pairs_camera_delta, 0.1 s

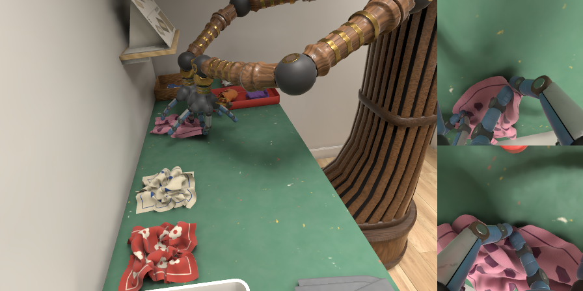R -133 -133 1432, 2 85 53, 12 53 -84, 0, tips 0 -9 178, 140 0 161, 0 11 178, -140 0 161. L -62 -70 1248, -2 80 60, 37 56 -74, 0, tips 0 12 180, 146 0 157, 0 -5 172, -146 0 157. Base. Camera 644, -10 -84 -52

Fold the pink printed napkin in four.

R: position x=+4 y=-4 z=+0 rotation rx=-0.4 ry=+0.6 rz=+0.9 grip=-1 thumb thumb_x=+0 thumb_y=+4 thumb_z=-2 index index_x=+0 index_y=+0 index_z=+0 middle middle_x=+0 middle_y=-11 middle_z=-7 ring ring_x=+0 ring_y=+0 ring_z=+0 | L: position x=+2 y=+1 z=-2 thumb thumb_x=+0 thumb_y=-9 thumb_z=-5 middle middle_x=+0 middle_y=+13 middle_z=-9 | base forward=+0 left=+0 turn_left=+0.0
